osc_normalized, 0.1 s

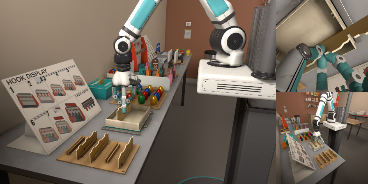R 462 172 110, -4 -3 -100, 100 -2 -4, 1, tips 0 -5 146, 112 -36 129, 6 8 144, -6 8 144, -112 -36 129. Base. Camera 170 1031 467, 25 -91 -32, -96 -27 1

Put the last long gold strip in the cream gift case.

[-0.052, -0.089, -0.017, 0.000, 0.000, 0.000, 1.00, 0.000, 0.000, 0.000, 0.000, 0.000, 0.000, 0.000, 0.000, 0.000, 0.000, 0.000, 0.000, 0.000, 0.000, 0.000, 0.000, 0.000, 0.000]
